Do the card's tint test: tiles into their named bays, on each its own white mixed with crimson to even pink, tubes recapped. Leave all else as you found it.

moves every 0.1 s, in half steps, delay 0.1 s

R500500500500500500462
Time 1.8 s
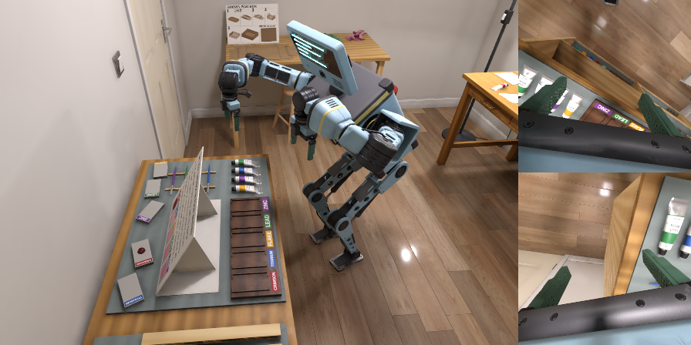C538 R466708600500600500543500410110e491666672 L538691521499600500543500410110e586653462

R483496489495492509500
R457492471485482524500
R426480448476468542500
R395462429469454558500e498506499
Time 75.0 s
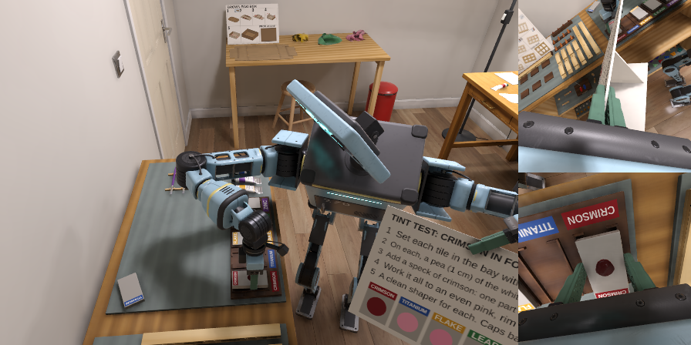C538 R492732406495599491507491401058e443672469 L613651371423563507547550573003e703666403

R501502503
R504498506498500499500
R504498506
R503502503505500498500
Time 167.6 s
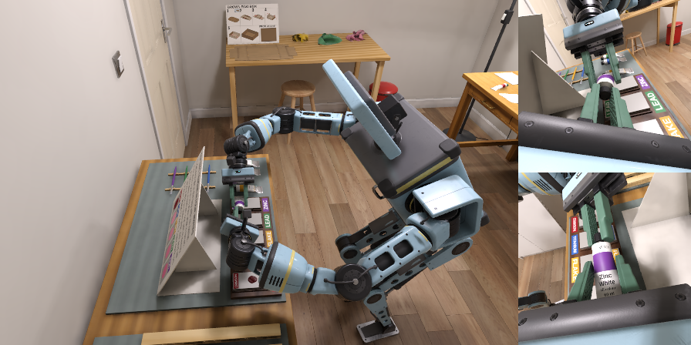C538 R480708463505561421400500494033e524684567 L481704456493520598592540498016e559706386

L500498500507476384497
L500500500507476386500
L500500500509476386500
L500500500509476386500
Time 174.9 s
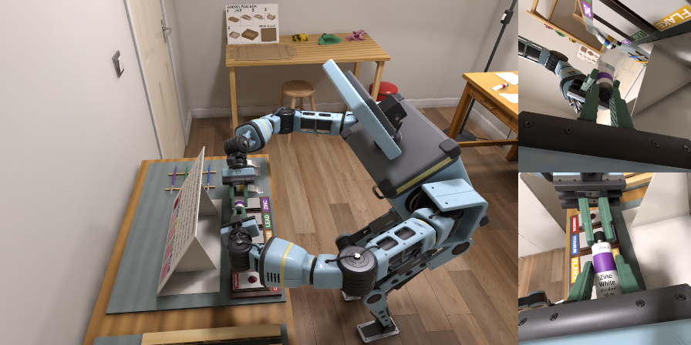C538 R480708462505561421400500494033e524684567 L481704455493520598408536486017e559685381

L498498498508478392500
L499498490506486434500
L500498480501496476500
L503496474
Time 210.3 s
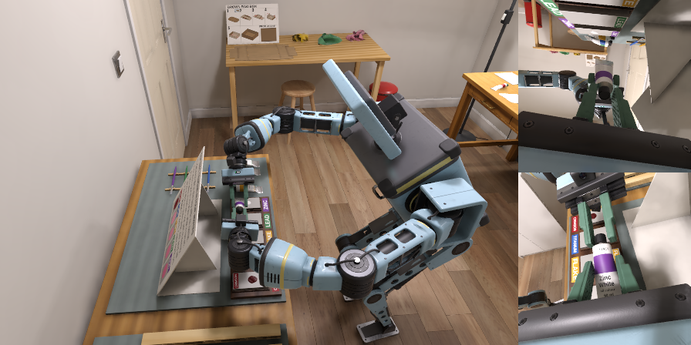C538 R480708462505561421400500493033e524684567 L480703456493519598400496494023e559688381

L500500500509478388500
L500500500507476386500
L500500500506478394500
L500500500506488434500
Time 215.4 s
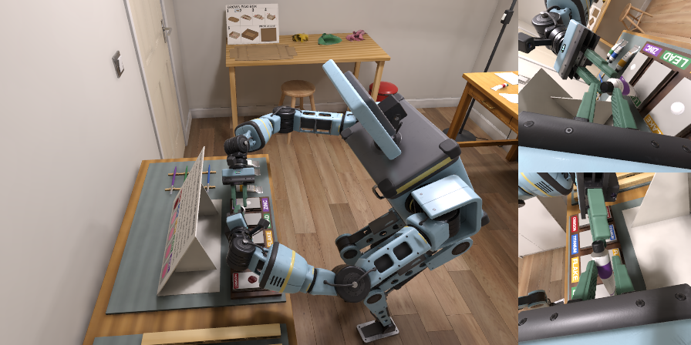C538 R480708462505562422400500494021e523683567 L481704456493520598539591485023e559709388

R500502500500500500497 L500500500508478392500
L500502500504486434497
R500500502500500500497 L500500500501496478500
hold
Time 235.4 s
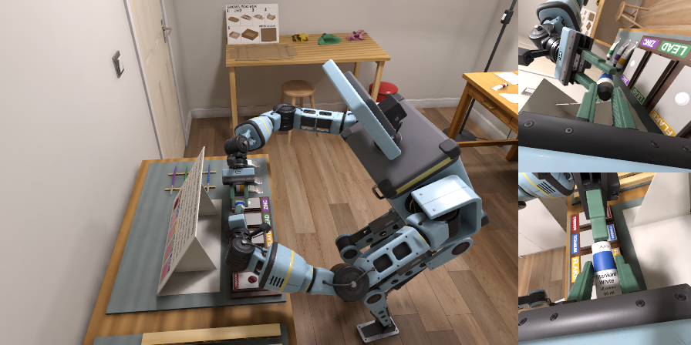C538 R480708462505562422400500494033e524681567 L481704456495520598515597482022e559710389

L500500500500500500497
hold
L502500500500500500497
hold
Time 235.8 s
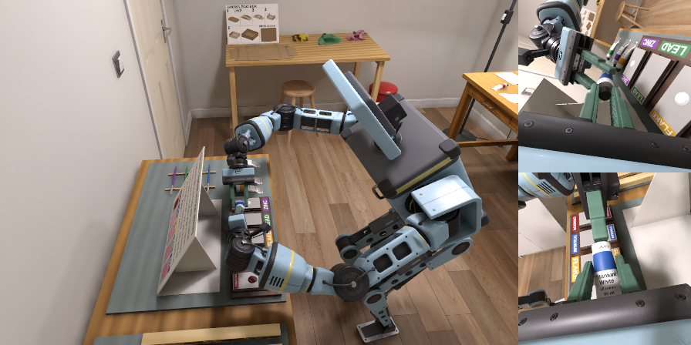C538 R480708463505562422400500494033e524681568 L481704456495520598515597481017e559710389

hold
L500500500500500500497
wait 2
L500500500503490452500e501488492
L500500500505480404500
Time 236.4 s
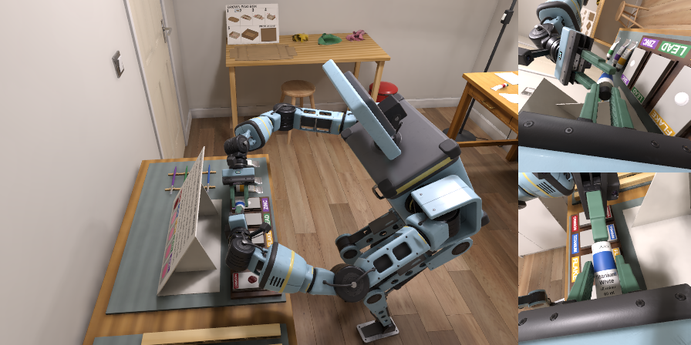C538 R480708463505562422400500494033e524680567 L481704456494519598530594483017e559709388

L500500500507476388500
L500500500507476386497
L500500500507476386500
L500498500507476386500
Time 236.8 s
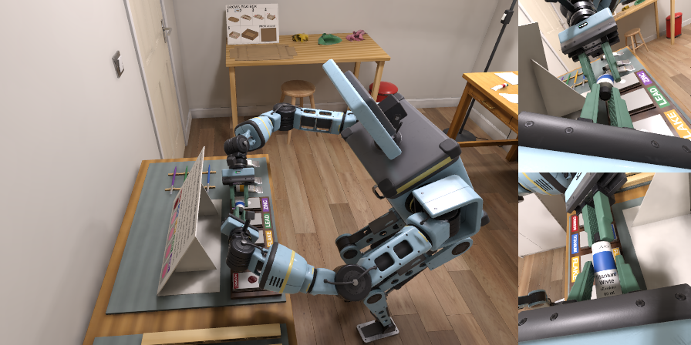C538 R480708463505562422400500494033e524680567 L481704456494520598587549495016e559707387

L500500500507476386497
L500500500507476386500
L500500500507476386500e497478490
L500500500507476384500
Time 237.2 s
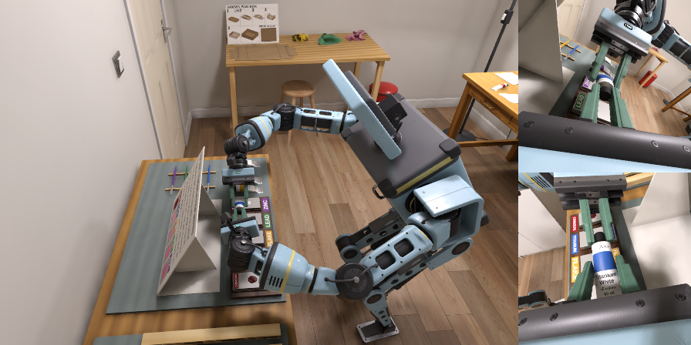C538 R480708463505562422400500494033e524680568 L481704456494519598593466512016e559704385

L500500500507476386500
L500500500507476386500
L498500500507478386500
L498500500505478386500
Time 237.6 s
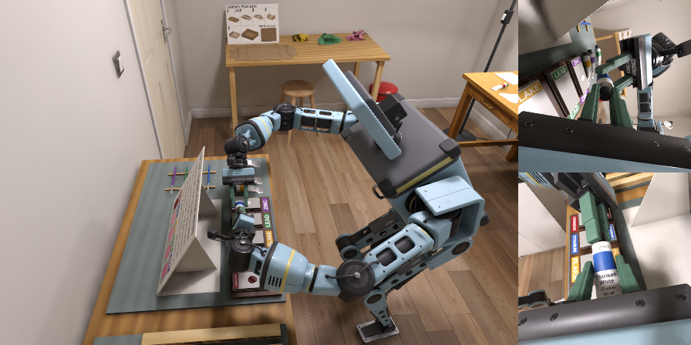C538 R480708463505562422400500494033e524680568 L481704456494519598532408520016e559699383

L498500500505476386500e501472492
L500500500505476386500
L500500500507476386500
L500500500507476386500
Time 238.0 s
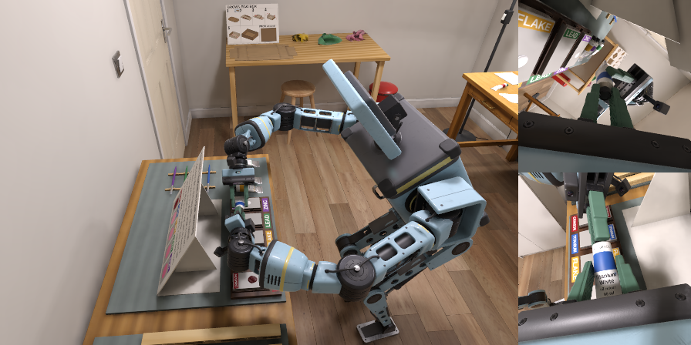C538 R480708463505562422400500494033e524680568 L481704455494519598439422512016e559693382

L500502500505476388500
L500500500505478388500
L500500500505478386500
L500502500505476386500e498472500
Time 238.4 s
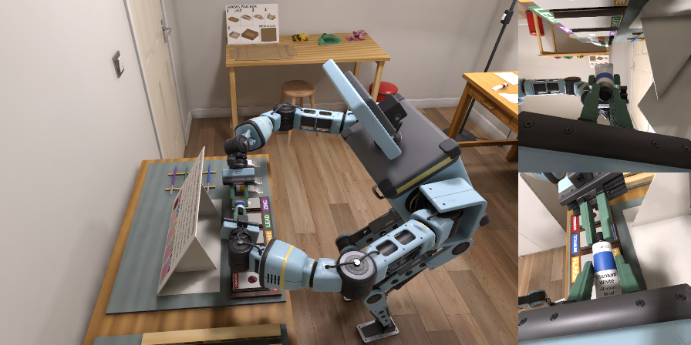C538 R480708462505562422400500494033e524680567 L481704455494519598401485497016e559690381

L500502500505476386500
L500500500507476386500
L500502500507476386500
L500500500506480394500
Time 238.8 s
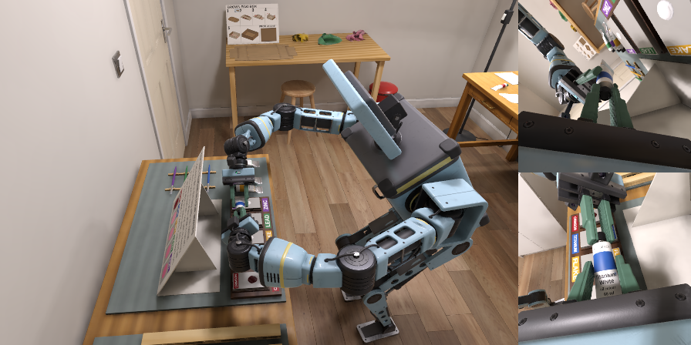C538 R480708462505562422400500493033e524680567 L481704455494519598426565483016e558685381

L502500500504488434500
L500500500501496476507
hold
hold
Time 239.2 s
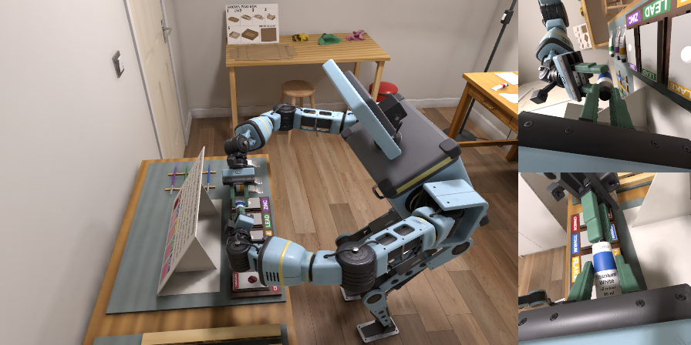C538 R480708462505562422400500493033e524680567 L481704455495519598459589481016e558682382

hold
hold
hold
hold
hold
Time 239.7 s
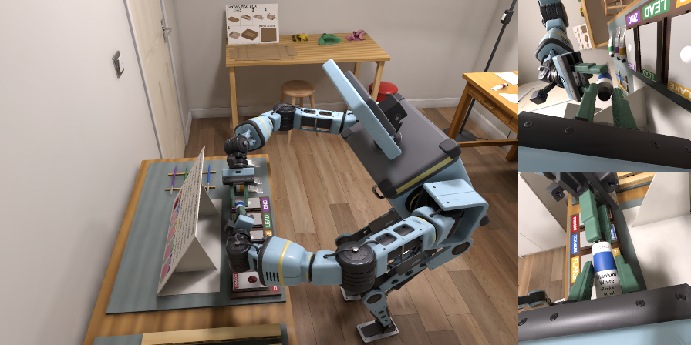C538 R480708463505562422400500494033e524680567 L481704455495519598459589480023e558682382

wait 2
L500500500497508548500
L500500500493518596500e503512494
L500500500493524614500
L502498502493524614500
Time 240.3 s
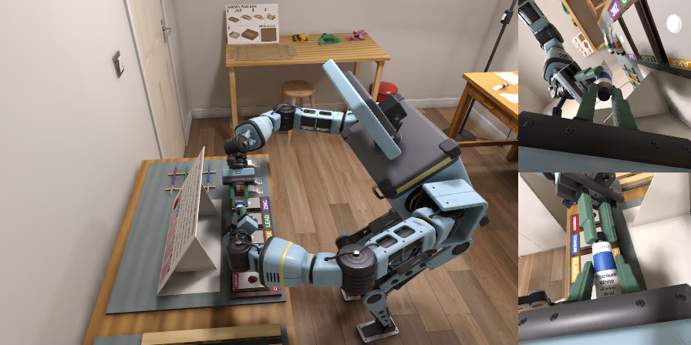C538 R480708462505562422400500494033e524680567 L481704455494520598422561483023e558684381

L500500502495524616500
L500498500495524616500
L500500500493524614500
L500500500493522614500e500516500
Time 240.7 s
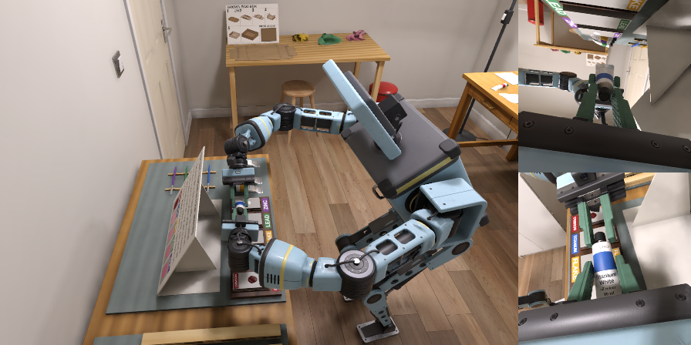C538 R480708462505562422400500494033e524681568 L481704455495519598402478499023e559689381

L500500500495522614500
L500500500493524614500
L500502500493524614500
L500498500495524616500
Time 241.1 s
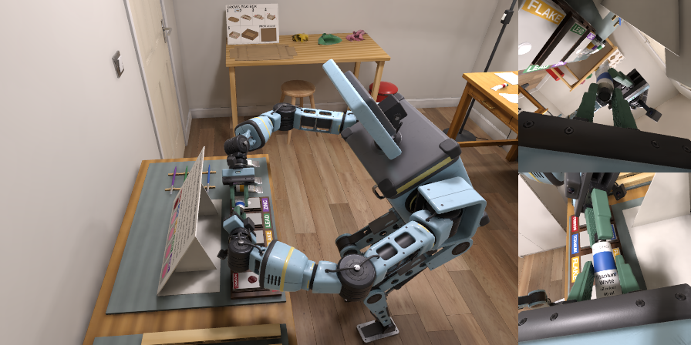C538 R480708462505562422400500494033e524680567 L481704455495520598454412515023e559694382

L500500500493522614500
L500500500493522614500
L500500500493524614500e499516506
L500500502493524614500
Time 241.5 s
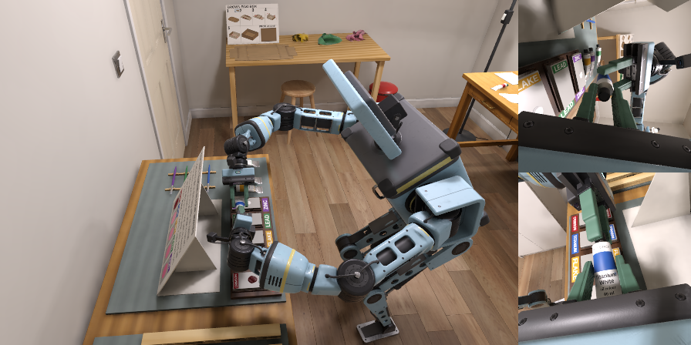C538 R480708462505562422400500494033e524680567 L481704455494520598549415520023e559700383

L500498500495524616500
L502500500495524614500
L500500500493524614500
L500500502494522608500
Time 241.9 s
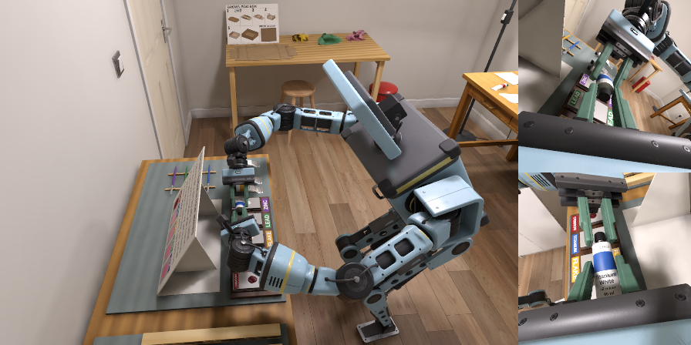C538 R480708462505562422400500494033e524680567 L481704455494519598596473511023e559703384

L500500500496514568500
L500500500499506524497
hold
L500500500500500500497
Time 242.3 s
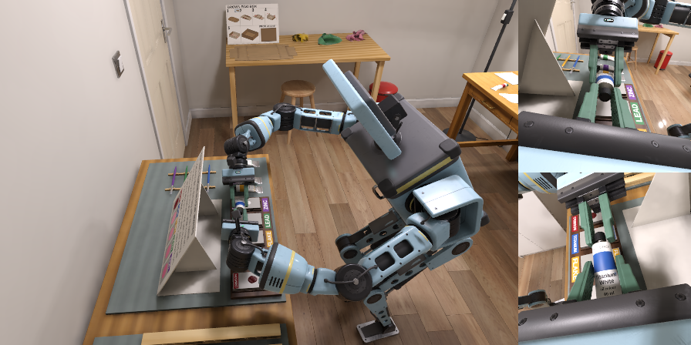C538 R480708462505562422400500494033e524680567 L481704455495519598599515503020e559706386

L500500500
L500500500500500498497
hold
L500500500501498492500e501492494
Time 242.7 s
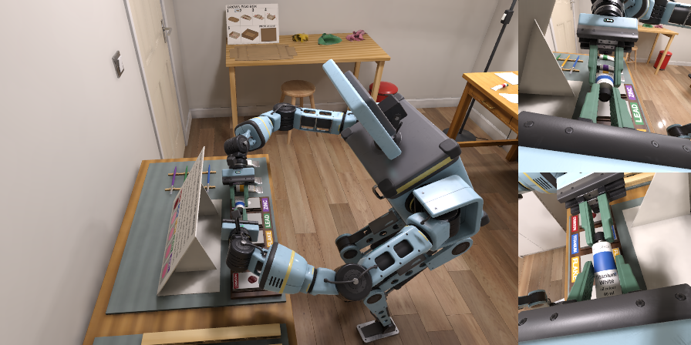C538 R480708462505562422400500494033e524680567 L481704455495519598599514503017e559705386

L500500500501490452497
L500500500504480410500
L500500500507476390500
L500500500507476384500
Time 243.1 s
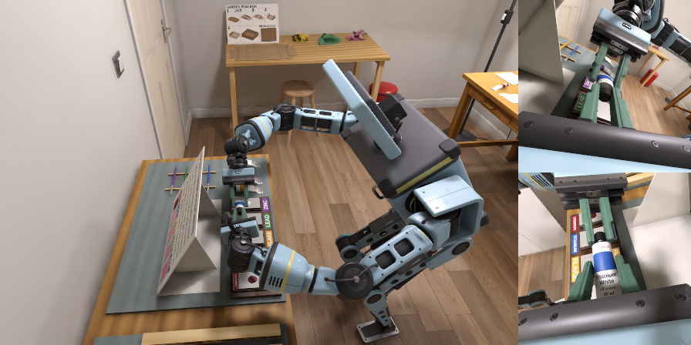C538 R480708463505562422400500494033e524680568 L481704455494519598594469512017e559703384

L500500500507476384500
L500500500505476386500
L500500500505476386500
L500500500507476384500e499474492
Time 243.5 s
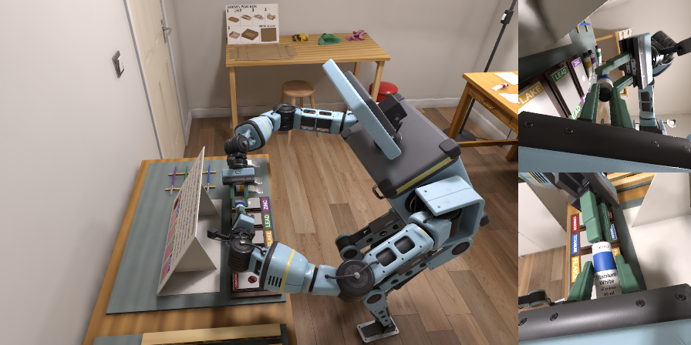C538 R480708463505562422400500493033e524681567 L481704455494520598535409521017e559700383

L500500500507476384500
L500500498507476386500
L500500500507476386500
L500500500505478386500
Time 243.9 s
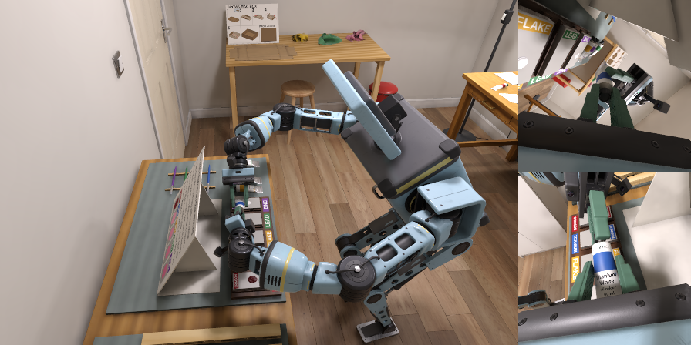C538 R480708462505562422400500493033e524681567 L481704455494519598449415514017e559695381

L500500500505478386500
L500500500507476384500
L500500498507476384500
L500500498505476384500e498470500
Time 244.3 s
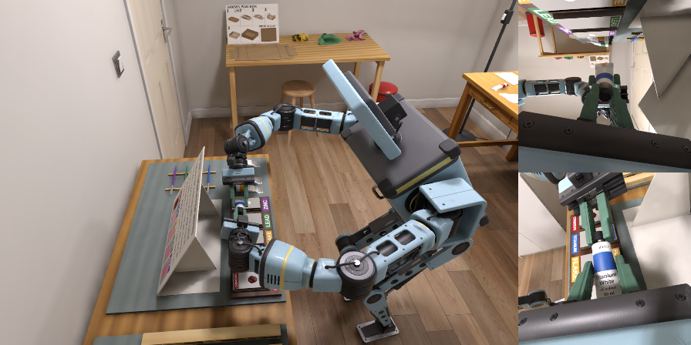C538 R480708463505562422400500494033e524681567 L481704455494519598401484497017e559690381

L500500500505476386500
L500500500505476386500
L500502500507478386500
L500500498506478394500
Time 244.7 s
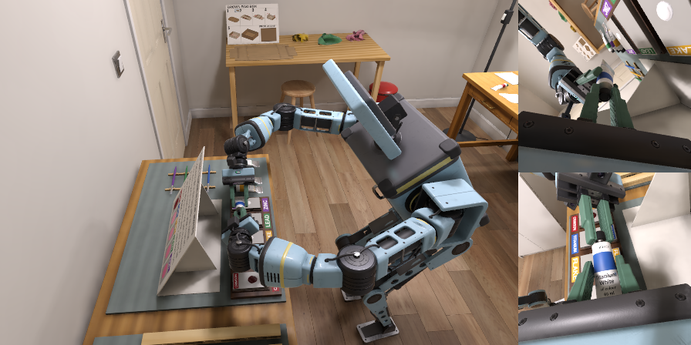C538 R480708462505562422400500494033e524680567 L481704455494520598425564483017e559685381

L501498490504486432500
L500494480
L501496474500500496500
L503496476
